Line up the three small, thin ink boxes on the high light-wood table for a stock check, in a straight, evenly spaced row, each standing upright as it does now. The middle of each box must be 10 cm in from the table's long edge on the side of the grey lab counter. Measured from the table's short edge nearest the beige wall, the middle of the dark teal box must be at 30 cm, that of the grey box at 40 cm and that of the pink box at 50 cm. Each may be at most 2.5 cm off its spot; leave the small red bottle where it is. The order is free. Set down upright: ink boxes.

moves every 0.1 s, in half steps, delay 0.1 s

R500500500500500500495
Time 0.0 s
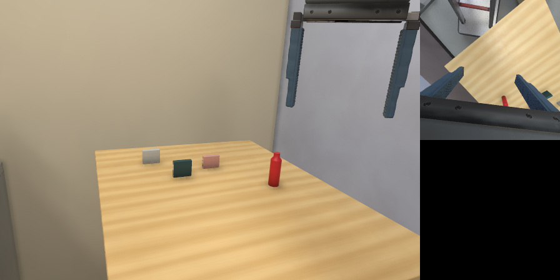C516 R550517367500600500409500542128e557439261

R491506516502496501500
R478514544504490499489
R466522572506484500500
R457526590508480500495
R453528597510476501500
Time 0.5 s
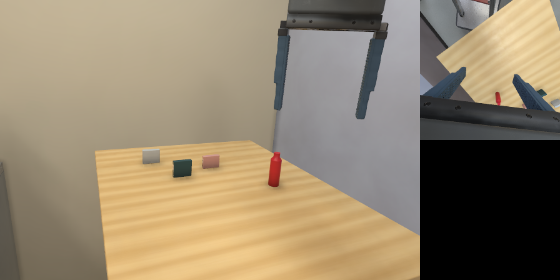C516 R543521380500600504405498532112e555441272

R451530599510476501495
R452530599510476501500
R452530601510476501494
R452530599512478501500
R451530599512478501495
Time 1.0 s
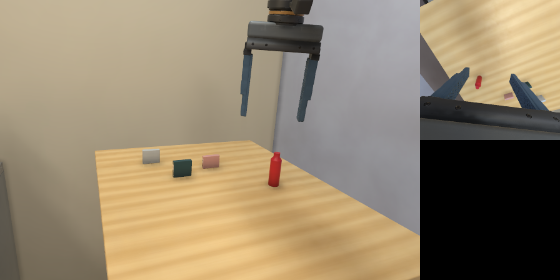C516 R532529404498599511401497512101e551447290

R451530599510476501500
R452530601510476501495
R450532600512476501500
R451534599512476501494
R454540595513478499500
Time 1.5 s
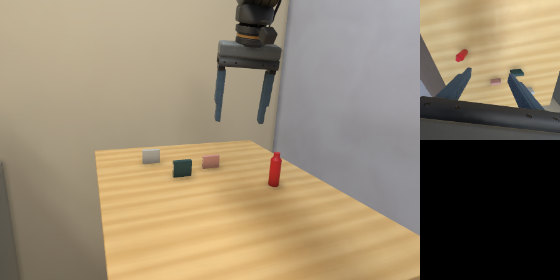C516 R519537430495598519401497490085e545459311

R456544594513478499500
R456554586512476501500
R461568576510476501500
R473568555510480501500
R486560529508486500500
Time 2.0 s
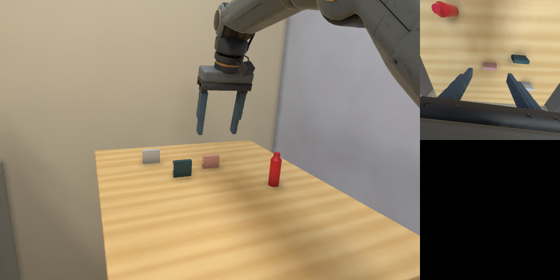C516 R508554453491596526405500468085e538480332

R498536508506492502500
R499516502
R502502501
hold
R502500501
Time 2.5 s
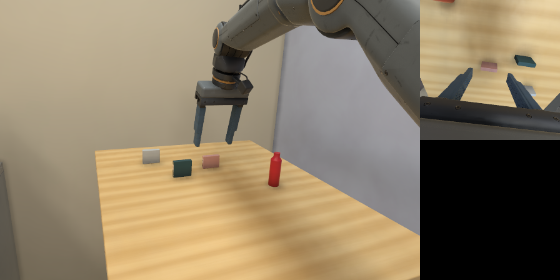C516 R507559454489595528406500465085e538480332

R500522506
R497554518
R494572521
R494568521
R494546515502500501500
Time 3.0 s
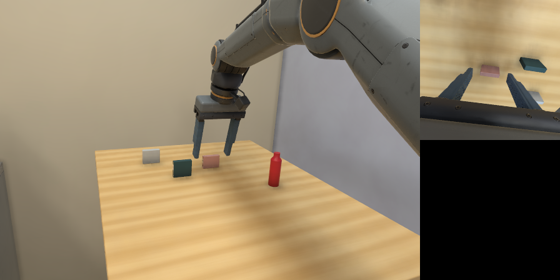C516 R507570458489596527406500465085e537485336

R497528510502500501460
R499510504502500501460
R500508500500500500460
hold
hold
